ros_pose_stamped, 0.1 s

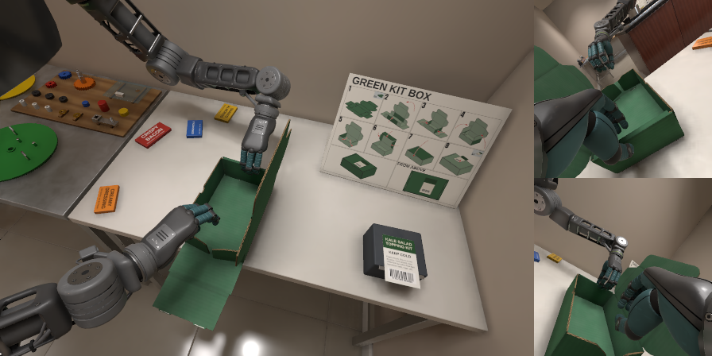R 444 -88 930, 26 52 -82, 33 75 58, 14, tips 16 38 120, 21 64 123, 4 70 124, -12 74 122. L 491 148 885, 0 -13 -99, 5 99 -13, 26, tips 15 -28 124, 21 -69 125, 4 -68 125, -12 -68 121. Base. Camera 617 -318 1455, -10 60 -79, 97 24 7
right_pose: {position: {x: 0.4440, y: -0.0878, z: 0.9301}, orientation: {x: 0.200, y: 0.932, z: 0.294, w: 0.075}}
right_gripper: {position: 0.0137}
right_thumb: {thumb_x: 0.0164, thumb_y: 0.0384, thumb_z: 0.1199}
right_index: {index_x: 0.0208, index_y: 0.0644, index_z: 0.1233}
right_middle: {middle_x: 0.0040, middle_y: 0.0697, middle_z: 0.1238}
right_ring: {ring_x: -0.0123, ring_y: 0.0737, ring_z: 0.1218}
left_pose: {position: {x: 0.4913, y: 0.1485, z: 0.8851}, orientation: {x: 0.027, y: 0.997, z: -0.067, w: 0.001}}
left_gripper: {position: 0.0259}
left_thumb: {thumb_x: 0.0150, thumb_y: -0.0277, thumb_z: 0.1236}
left_index: {index_x: 0.0211, index_y: -0.0689, index_z: 0.1251}
left_middle: {middle_x: 0.0044, middle_y: -0.0682, middle_z: 0.1251}
left_ring: {ring_x: -0.0123, ring_y: -0.0681, ring_z: 0.1209}
base: {forward: 0.0000, left: 0.0000, turn_left: 0.000}

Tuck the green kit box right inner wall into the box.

right_pose: {position: {x: 0.4277, y: -0.1331, z: 0.9330}, orientation: {x: 0.247, y: 0.909, z: 0.319, w: 0.104}}
right_gripper: {position: 0.0401}
right_thumb: {thumb_x: 0.0149, thumb_y: 0.0190, thumb_z: 0.1243}
right_index: {index_x: 0.0208, index_y: 0.0745, index_z: 0.1253}
right_middle: {middle_x: 0.0039, middle_y: 0.0741, middle_z: 0.1254}
right_ring: {ring_x: -0.0123, ring_y: 0.0747, ring_z: 0.1218}
left_pose: {position: {x: 0.4842, y: 0.1213, z: 0.9068}, orientation: {x: 0.011, y: 0.999, z: -0.036, w: 0.002}}
left_gripper: {position: 0.0242}
left_thumb: {thumb_x: 0.0155, thumb_y: -0.0276, thumb_z: 0.1240}
left_index: {index_x: 0.0210, index_y: -0.0663, index_z: 0.1251}
left_middle: {middle_x: 0.0044, middle_y: -0.0675, middle_z: 0.1252}
left_ring: {ring_x: -0.0123, ring_y: -0.0670, ring_z: 0.1216}
base: {forward: 0.0002, left: 0.0000, turn_left: 0.000}
